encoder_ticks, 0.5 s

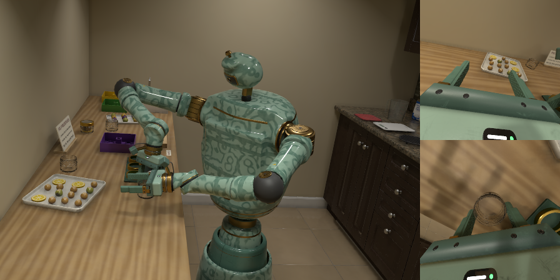R joints 119 50 -119 135 104 -84 106, 393 -196 922, 15 0 -99, 6 -100 1, 66. L joints 90 18 -104 104 -10 -43 -64, 544 -126 995, 62 -78 -12, -78 -62 1, 88. Torso joints 280. Base. Camera 1347 852 1596, -74 -59 -32, -65 76 10
3407,2611,694,3583,3233,1098,3256,66,3067,2257,865,3232,1933,1560,1318,88,280,0,0,2048

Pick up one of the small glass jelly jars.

3419,2614,698,3586,3249,1093,3254,62,3067,2257,865,3232,1933,1560,1318,88,280,0,0,2048
